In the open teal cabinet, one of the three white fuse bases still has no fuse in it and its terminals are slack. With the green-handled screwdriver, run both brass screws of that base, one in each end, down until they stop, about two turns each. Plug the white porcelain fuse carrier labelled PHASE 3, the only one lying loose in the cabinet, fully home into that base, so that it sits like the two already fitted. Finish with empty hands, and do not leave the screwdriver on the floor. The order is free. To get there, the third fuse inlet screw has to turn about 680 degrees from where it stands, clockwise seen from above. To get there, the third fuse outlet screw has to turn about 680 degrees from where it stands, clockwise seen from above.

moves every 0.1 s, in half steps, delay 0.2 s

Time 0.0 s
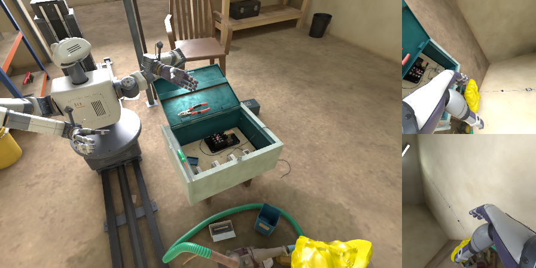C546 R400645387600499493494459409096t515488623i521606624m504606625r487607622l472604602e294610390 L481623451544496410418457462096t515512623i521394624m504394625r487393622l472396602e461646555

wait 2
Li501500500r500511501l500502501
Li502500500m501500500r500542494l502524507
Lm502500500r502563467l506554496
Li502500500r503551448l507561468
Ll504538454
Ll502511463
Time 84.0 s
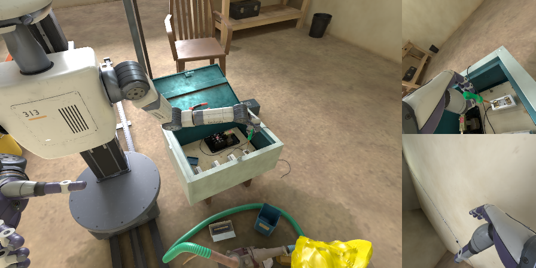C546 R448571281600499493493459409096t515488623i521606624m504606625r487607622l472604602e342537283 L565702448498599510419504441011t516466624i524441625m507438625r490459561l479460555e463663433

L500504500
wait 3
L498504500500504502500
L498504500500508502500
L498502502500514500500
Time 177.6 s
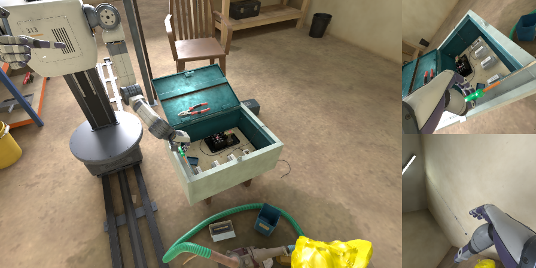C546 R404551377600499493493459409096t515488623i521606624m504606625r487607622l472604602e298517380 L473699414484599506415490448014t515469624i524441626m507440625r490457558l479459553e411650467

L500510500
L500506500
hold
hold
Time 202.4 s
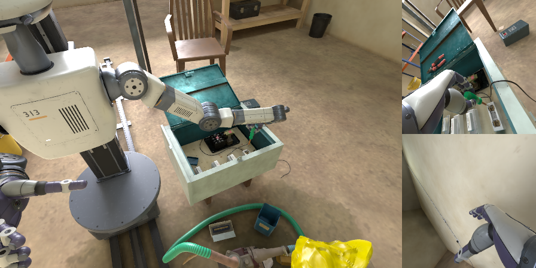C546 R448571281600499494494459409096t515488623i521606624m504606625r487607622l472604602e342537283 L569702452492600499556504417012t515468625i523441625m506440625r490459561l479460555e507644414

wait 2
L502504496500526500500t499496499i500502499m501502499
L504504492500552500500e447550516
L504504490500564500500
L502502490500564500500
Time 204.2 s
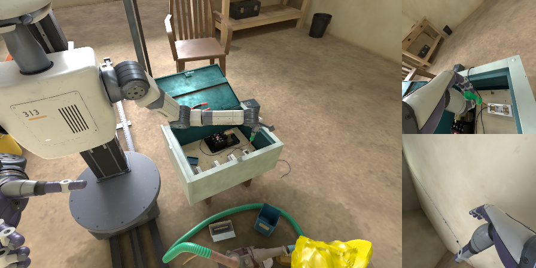C546 R448571281600499494494459409096t515488623i521606624m504606625r487607622l472604602e342537283 L570703447497600508436504423012t515468625i524442625m507439625r490459561l479460555e472660434

L494504496498544500500
L494504498500540498500
L496502498500526498500
hold
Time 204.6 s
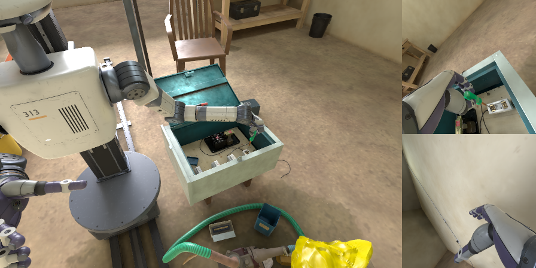C546 R448571281600499494494459409096t515488623i521606624m504606625r487607622l472604602e342537283 L569703446500600508416504447012t515468625i524442625m507439625r490459561l479460555e466658442

hold
hold
L494502504496506498500
L488502508494514494500i499500500e473492525
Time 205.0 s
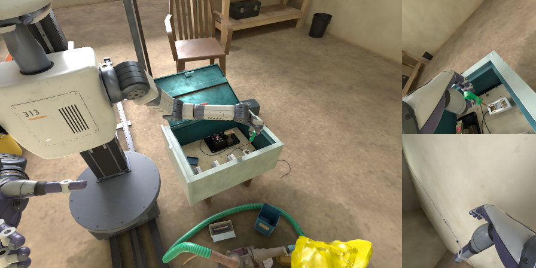C546 R448571281600499494494459409096t515488623i521606624m504606625r487607622l472604602e342537283 L569703446500600508413504450012t515468625i524442625m507439625r490459561l479460555e465657443

L484502512494526494500
L484502512494536494500l500500501
L486504512492542494500t501497499i500501500r500500501
L488504512492540494500
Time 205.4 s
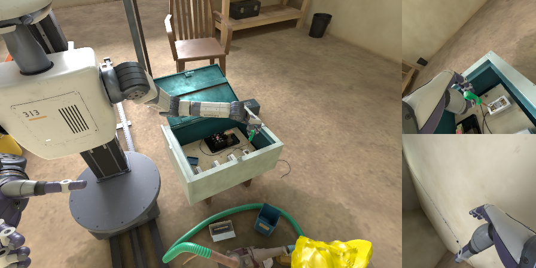C546 R448571281600499494494459409096t515488623i521606624m504606625r487607622l472604602e342537283 L566703447505600504406506466012t515468625i523441625m507439625r490459561l479460555e459654449

L492502510494532496500t500497499
L496502506498522498500
hold
hold
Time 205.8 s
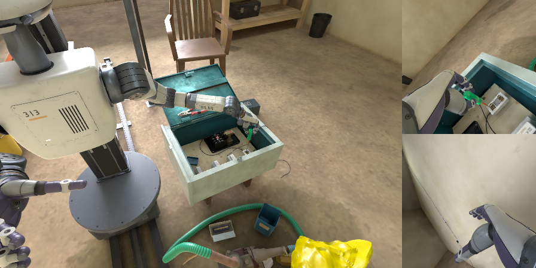C546 R448571281600499494494459409096t515488623i521606624m504606625r487607622l472604602e342537283 L565703449508600499401508488012t516468624i523441625m507440625r490459562l479460556e455648457

hold
L500502500498508500500
L500502500498520500500
L500502500500534500500
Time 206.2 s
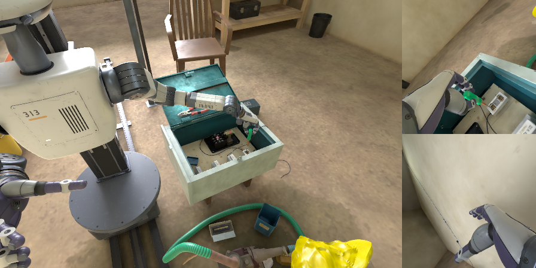C546 R448571281600499494494459409096t515488623i521606624m504606625r487607622l472604602e342537283 L565703449509600498401508489012t516468624i523441625m507440625r490459562l479460556e455647458

L500502502500546500500e521452535
L500502502500550502500e523466521
L502502502500550500500t499497500
L502502502500540498500
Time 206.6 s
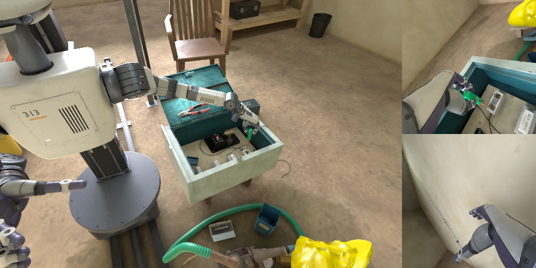C546 R448571281600499494494459409096t515488623i521606624m504606625r487607622l472604602e342537283 L564703449507600496402508520012t516468624i523441625m507440625r490459562l479460556e458638464

L502502502500526498500
L500500500500514500500
hold
hold
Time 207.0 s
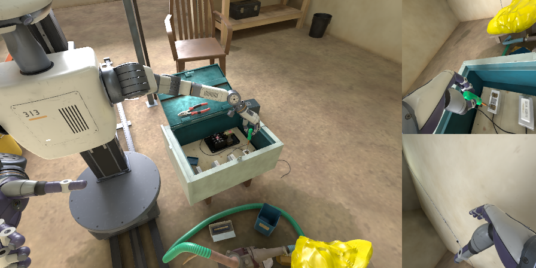C546 R448571281600499494494459409096t515488623i521606624m504606625r487607622l472604602e342537283 L565703449507600495409508540012t515468625i523442625m507440625r490459562l479460556e462636465

hold
L500492500
L500484500500498500500e494506498
L500486502498486500500t499496499i501500500e486518492
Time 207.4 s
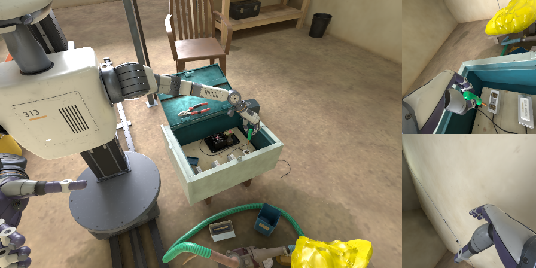C546 R448571281600499494494459409096t515488623i521606624m504606625r487607622l472604602e342537283 L565702449506600495409508540013t515468625i523442625m507440625r490459562l479460556e462636465

L500494502496470500500e480520491
L498500504496448500500e470524487
L498500506496432500500
L496500506496420498500e462574443
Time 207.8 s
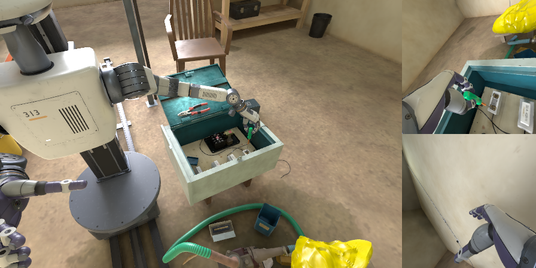C546 R448571281600499494494459409096t515488623i521606624m504606625r487607622l472604602e342537283 L564701450507600494403508521013t515468625i524442625m507439625r490459562l479460556e458640463

L494500506496414496500
L490500502496412494500
L490500500498412494500
L490502496498410496500
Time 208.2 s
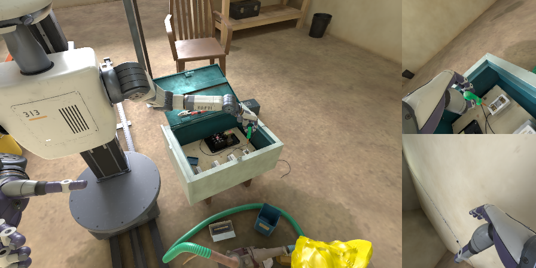C546 R448571281600499494494459409096t515488623i521606624m504606625r487607622l472604602e342537283 L564701451512599496405510470012t515468625i524442625m507439625r490459562l479460556e452652453

L490502494498412496500
L490502490500412496500
L492502486502412496500e557524398
L497502482502412496500e571508408
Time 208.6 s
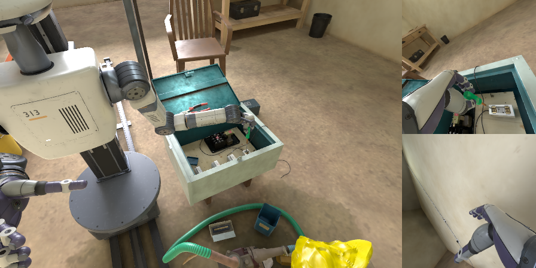C546 R448571281600499494494459409096t515488623i521606624m504606625r487607622l472604602e342537283 L561701450517598504448512415012t515468625i524442625m507439625r490459562l479460556e457669424

L499502480502412496500e581496414
L503502478504412496500e590484421
L507502476504412496500t501496499i499500500m499502499e600470429
L511502476504412498500e608452441
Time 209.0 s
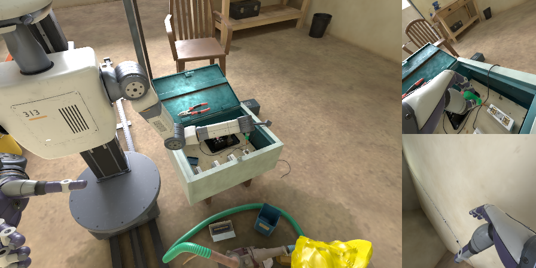C546 R448571281600499494494459409096t515488623i521606624m504606625r487607622l472604602e342537283 L561701447515598516509515401013t515468625i524442625m507439625r490459562l479460556e473669406

L515502476504414498500
L515502482504430500500
L510502488502452500500
L504502494502478500500
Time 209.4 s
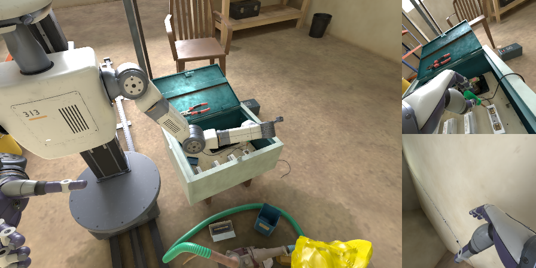C546 R448571281600499494494459409096t515488623i521606624m504606625r487607622l472604602e342537283 L563702443505597525562517423012t515468625i523441625m506439625r490459562l479460556e494658396

L500502498500500500500
hold
hold
L500500500500502500500
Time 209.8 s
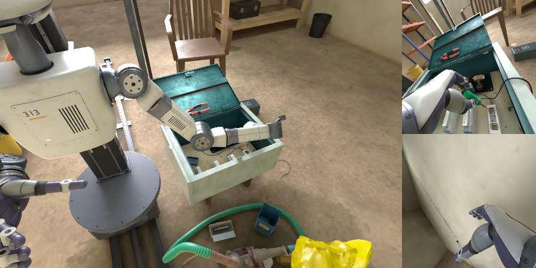C546 R448571281600499494494459409096t515488623i521606624m504606625r487607622l472604602e342537283 L563702442503597526567517428012t515468625i523441625m506439625r490459562l479460556e497655396

hold
Lt499497499
hold
hold
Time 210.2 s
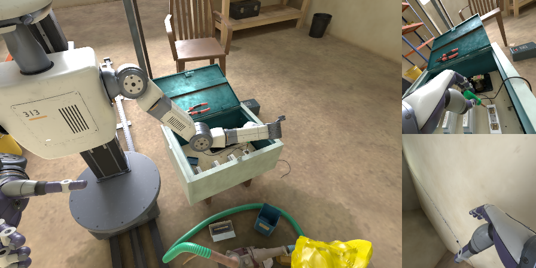C546 R448571281600499494494459409096t515488623i521606624m504606625r487607622l472604602e342537283 L563702442503597526566517427012t515468625i523441625m506439625r490459562l479460556e497656396

hold
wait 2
L498500500502498498500
L498500500502494496500
L498502500502494496500
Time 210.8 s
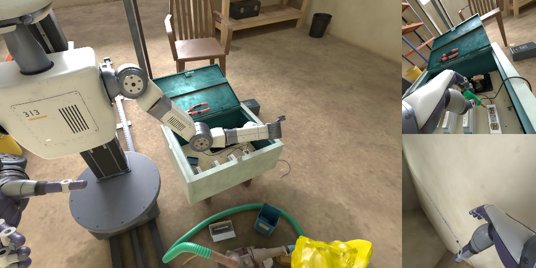C546 R448571281600499494494459409096t515488623i521606624m504606625r487607622l472604602e342537283 L563702442503597526567517427013t515468625i523441625m506439625r490459562l479460556e497656396

L498500500502494496500
L498500500504494496500
L498500500504494496500
L498500500504494498500
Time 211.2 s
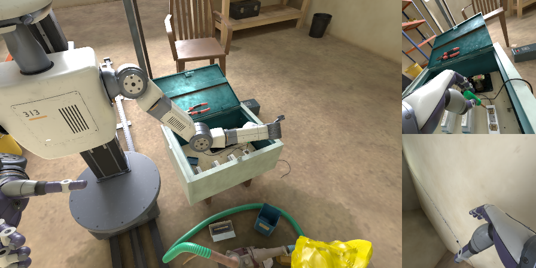C546 R448571281600499494494459409096t515488623i521606624m504606625r487607622l472604602e342537283 L563702443505596528570517431013t515468625i523441625m506439625r490459562l479460556e497656395

L498500500502494498500
L498500500502496498500
hold
hold
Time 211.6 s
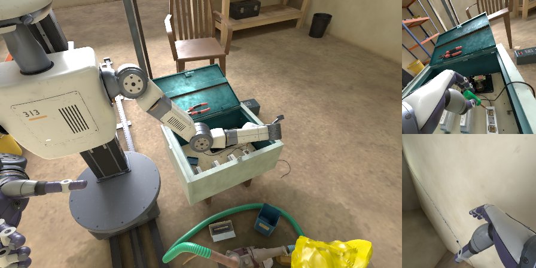C546 R448571281600499494494459409096t515488623i521606624m504606625r487607622l472604602e342537283 L562703443505595530573517434013t515468625i523441625m506439625r490459562l479460556e497655395

hold
L502498502
L502496504
L502496504
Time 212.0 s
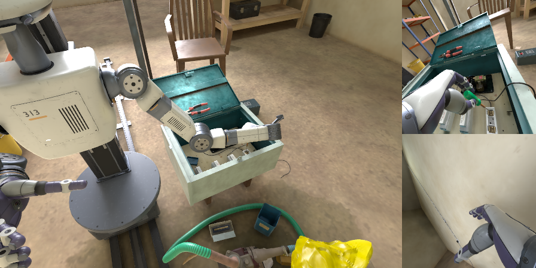C546 R448571281600499494494459409096t515488623i521606624m504606625r487607622l472604602e342537283 L562702443505595531574517434013t515468625i523441625m506439625r490459562l479460556e497655395

L502498504
hold
L500502500
L500504500
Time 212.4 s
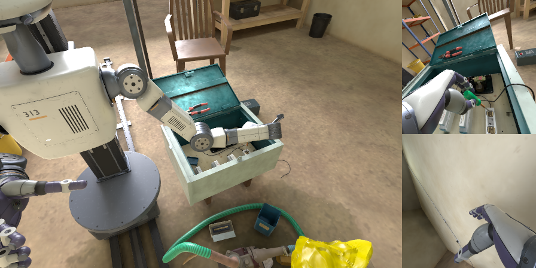C546 R448571281600499494494459409096t515488623i521606624m504606625r487607622l472604602e342537283 L563702444505595531574517434013t515468625i523441625m506439625r490459562l479460556e498655396

L500504500
L500502500
hold
hold
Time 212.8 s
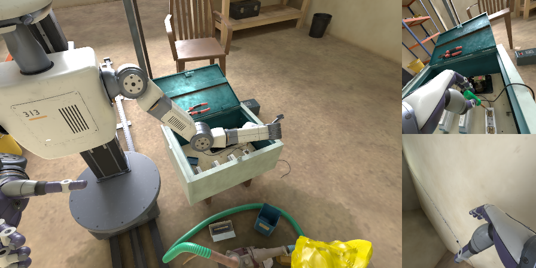C546 R448571281600499494494459409096t515488623i521606624m504606625r487607622l472604602e342537283 L562703443505595531574517434013t515468625i523441625m506439625r490459562l479460556e498655396

L500498500
L502496498
L502498498
hold
L500504500
hold
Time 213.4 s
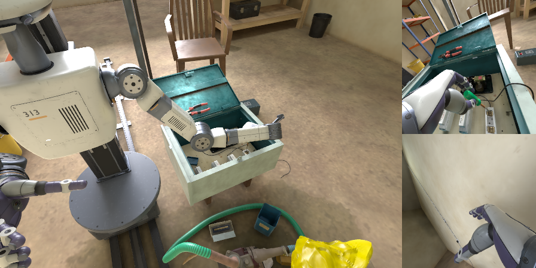C546 R448571281600499494494459409096t515488623i521606624m504606625r487607622l472604602e342537283 L563702443505595531574517434013t515468625i523441625m506439625r490459562l479460556e498655396

L500504500
hold
L500502500
L500504500
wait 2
